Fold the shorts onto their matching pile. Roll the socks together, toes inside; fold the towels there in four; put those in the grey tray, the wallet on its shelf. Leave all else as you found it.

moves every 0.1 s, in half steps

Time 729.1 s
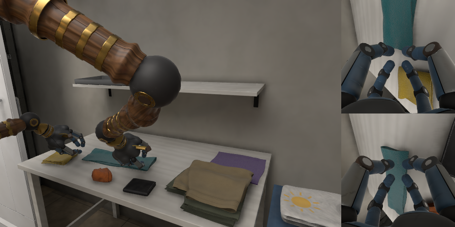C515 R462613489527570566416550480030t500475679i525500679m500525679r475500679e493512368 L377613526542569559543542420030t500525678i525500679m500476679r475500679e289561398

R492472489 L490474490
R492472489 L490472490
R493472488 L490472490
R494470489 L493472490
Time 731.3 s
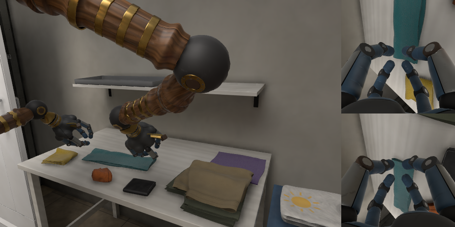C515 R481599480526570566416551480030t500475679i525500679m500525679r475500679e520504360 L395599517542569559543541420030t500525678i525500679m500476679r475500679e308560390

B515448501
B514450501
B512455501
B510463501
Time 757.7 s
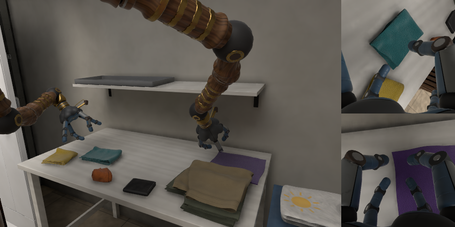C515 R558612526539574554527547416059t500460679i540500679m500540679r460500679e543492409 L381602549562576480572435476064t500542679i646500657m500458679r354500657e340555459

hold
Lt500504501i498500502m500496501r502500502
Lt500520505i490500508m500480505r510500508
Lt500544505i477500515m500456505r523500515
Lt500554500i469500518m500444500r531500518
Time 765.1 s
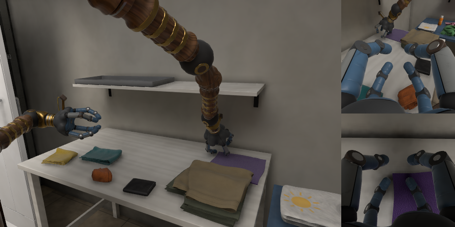C515 R568626544532577555538543418059t500460679i540500679m500539678r460500679e521502431 L414573497599513504512430430044t500532679i532500679m500468679r468500679e346562390

hold
R495498496
Rm499501501
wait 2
R497498495
R497500495
hold
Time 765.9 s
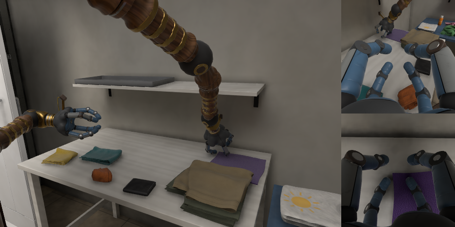C515 R568626544532577555538543418059t500460679i540500679m501539679r461500679e521502431 L414573497599513504512430430044t500532679i532500679m500468679r468500679e346562390

Rm498502501
R496500497
hold
Rm498503501
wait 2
Rr499500501
R495502496m497504501
hold
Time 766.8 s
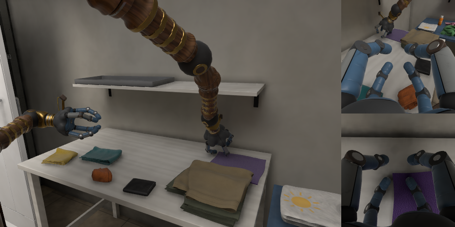C515 R568627544532577555538543418059t500460679i540500679m501539679r461500679e520503431 L414573497599513504512430430044t500532679i532500679m500468679r468500679e346562390

hold
R495500496
Rr498500500
hold
Rm497505501
Rr498501501
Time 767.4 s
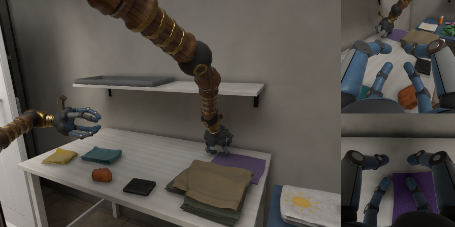C515 R568627544532577555538543418059t500460679i540500679m500539678r461500679e520502431 L414573497599513504512430430044t500532679i532500679m500468679r468500679e346562390

R495502496r498501501
Rm496505502
hold
Rt500505500i495500500m499498501r504500500
R496502493502500499500m499497501
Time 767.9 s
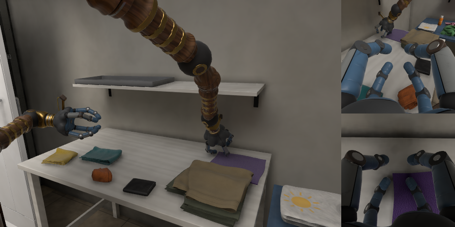C515 R568627544532577555538543418059t500460679i540500679m500539678r461500679e520503431 L414573497599513504512430430044t500532679i532500679m500468679r468500679e346562390

R497502490t500505500i495500500m499496500r505500500
R497502490t500505500i495500500m499496500r505500500
R497502490500498500500t500505500i495500500m499496501r505500500
R495500491499498498500t500505500i495500500m499497501r505501500
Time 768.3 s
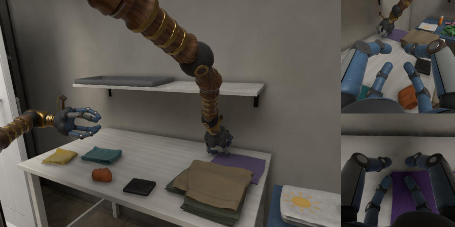C515 R568627543532577556539543418044t500469679i532500679m501532678r468499679e521503430 L414573497599513504512430430044t500532679i532500679m500468679r468500679e346562390

R496500493t500505500i495500500m499497501r505501500
R496502493t500505500i495500500m499496500r505500500
R495502491t500505500i495500500m499496500r505500500
Rt500505500i494500500m499496500r505500500
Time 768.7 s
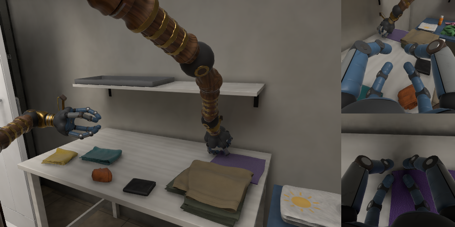C515 R568628542533576555539542418034t500474679i527500679m501527678r473500679e522503429 L414573497599513504512430430044t500532679i532500679m500468679r468500679e346562390

R496500493501500497500t500505500i494500500m498496501r505500500
R498500492t500505500i494500500m498497501r505500500
R498500492499500498500t500506500i494500500m499496501r505500500
R498500492t500506500i494500500m499496501r505501500
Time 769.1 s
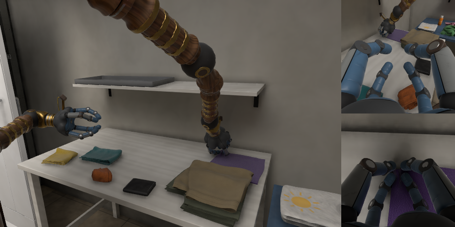C515 R568629541534576555540542418020t500481679i520500679m501521678r479499679e522504428 L414573497599513504512430430044t500532679i532500679m500468679r468500679e346562390

R498500492499500498500t500506500i494500500m499496501r505501500
R498500492t500506500i493500499m498495500r506500500
R496500493499502498500t500506500i493500499m498495500r506500500
R496502493498500496500t500506499i494500499m498495500r506500499
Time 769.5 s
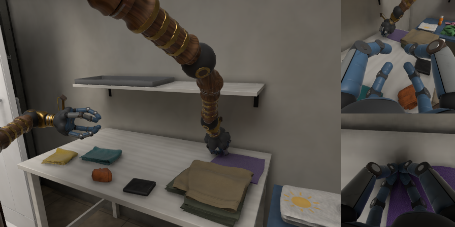C515 R569629540535576554540540418007t500488680i513500679m502515679r484499680e522504428 L414573497599513504512430430044t500532679i532500679m500468679r468500679e346562390

R496500493t500507499i494500499m498495500r507501499
R498500492499500498500t500507499i492500500m498494500r507501499
Rt500508500i491500501m498493499r508501499
R498502496499500498500t500508499i489499499m497491500r503502498
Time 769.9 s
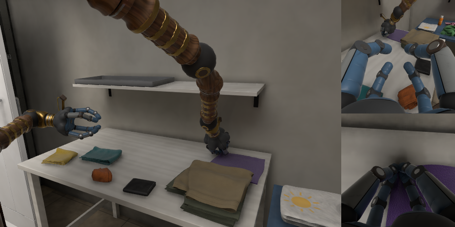C515 R569629540536576554541539418003t500490683i512500683m503513681r487498681e523504428 L414573497599513504512430430044t500532679i532500679m500468679r468500679e346562390

Rm497490499
R498502496t500509496m497489498r507502497
Rt500516492i481501491m497486490r517503492
R496500497t500523488i472501485m497478484r525503486
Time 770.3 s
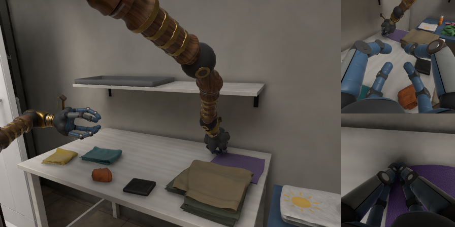C515 R569629539536576554541539417001t500489684i511498684m503510683r486497682e523504428 L414573497599513504512430430044t500532679i532500679m500468679r468500679e346562390

Rt500527486i466502480m497472479r530503481
hold
hold
hold
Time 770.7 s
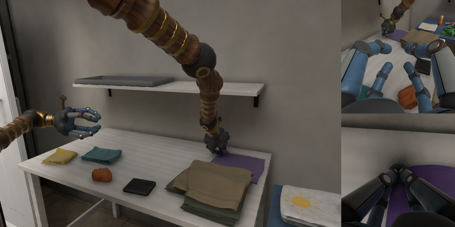C515 R569629540536576554541539418001t500492683i510501683m503513682r488500681e523504428 L414573497599513504512430430044t500532679i532500679m500468679r468500679e346562390

hold
R495494496504500503500
R491488496505502504500
R487480496508502507500
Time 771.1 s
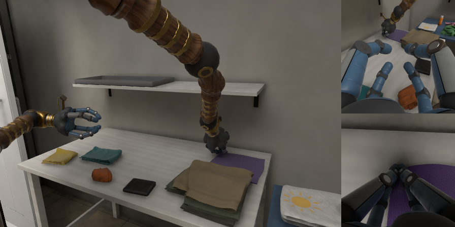C515 R567628540535576555540542418001t500492683i509501683m503513683r488500681e525504426 L414573497599513504512430430044t500532679i532500679m500468679r468500679e346562390

R481474499511500508500
R476472497507496505500
R470472498502492499500
R467474501500490496500
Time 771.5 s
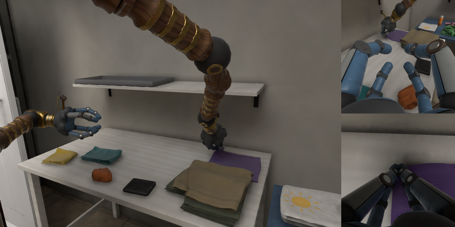C515 R562622540532574559542545421001t500492683i509501683m503513683r488500681e531501420 L414573497599513504512430430044t500532679i532500679m500468679r468500679e346562390

R465476502499490494500 L497500499
R463480499499490494500
R462482500499492494500
R463482499499492494500
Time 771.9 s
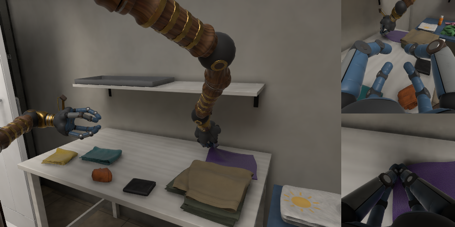C515 R554618540531573561549543424001t500492683i509501683m503513683r488500681e534498418 L414573497599513504512430430044t500532679i532500679m500468679r468500679e346562390

R462484500499492494500
R461486498499492494500
R459488499499492494500
R463490499500494496500
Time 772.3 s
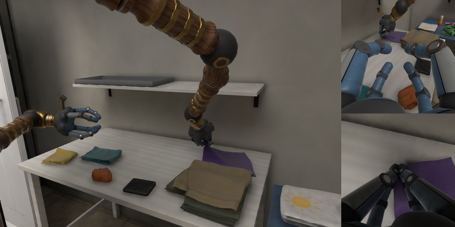C515 R546615540531572562555540427001t500492683i509501683m503513683r488500681e536496418 L414573497599513504512430430044t500532679i532500679m500468679r468500679e346562390

R468494499498496496500
R477494499498496496500
R484496499
R490496498500498500500
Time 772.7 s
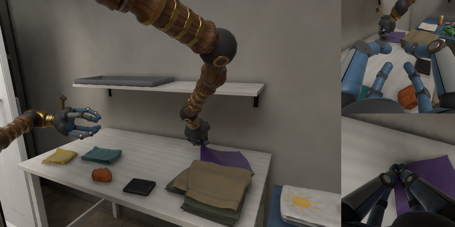C515 R542615540531572562558538428001t500492683i509501683m503513683r488500681e535495419 L414573497599513504512430430044t500532679i532500679m500468679r468500679e346562390

hold
hold
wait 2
R500498500
R501500502
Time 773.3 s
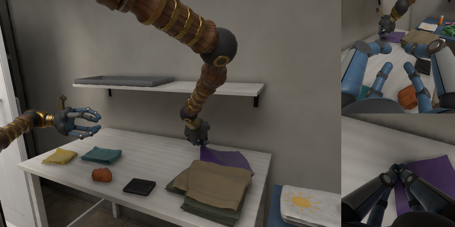C515 R542615540530572562558538428001t500492683i509501683m503513683r488500681e536495419 L414573497599513504512430430044t500532679i532500679m500468679r468500679e346562390

hold
R498498501
hold
hold
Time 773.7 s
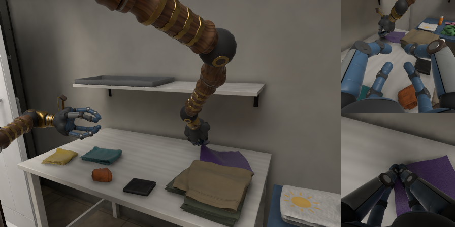C515 R542615541530572562558538428001t500492683i509501683m503513683r488500681e535495419 L414573497599513504512430430044t500532679i532500679m500468679r468500679e346562390

R487494500501502502500
R473492505503504505500
R459490508504508512500
R450486508504510516500
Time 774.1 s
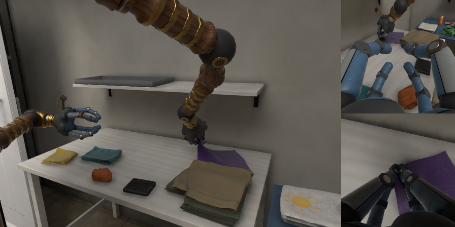C515 R537614542529572563554542427001t500492683i509501683m503513683r488500681e535496419 L414573497599513504512430430044t500532679i532500679m500468679r468500679e346562390

R446484508504510516500e495512498
R446482505506510515500e495516496
R449480502506512515500
R452478503506510515500
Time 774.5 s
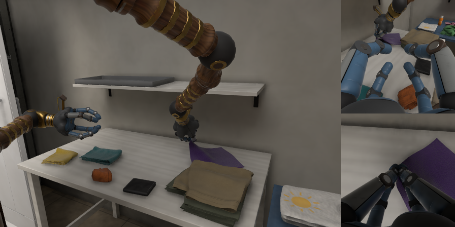C515 R525610543525574563542550424001t500492683i509501683m503513683r488500681e535498418 L414573497599513504512430430044t500532679i532500679m500468679r468500679e346562390

R451480501504510516500
R453478497505510518500
R457476495504510516500
R458476493504510516500
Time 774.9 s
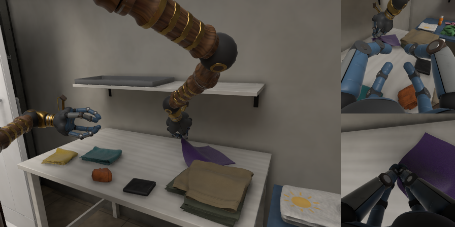C515 R515605543521575563529557423001t500492683i509501683m503513682r488500681e535499416 L414573497599513504512430430044t500532679i532500679m500468679r468500679e346562390

R459474490502510517500
R460472487500510518500
R460468487500510518500
R460468485502510517500i468499481
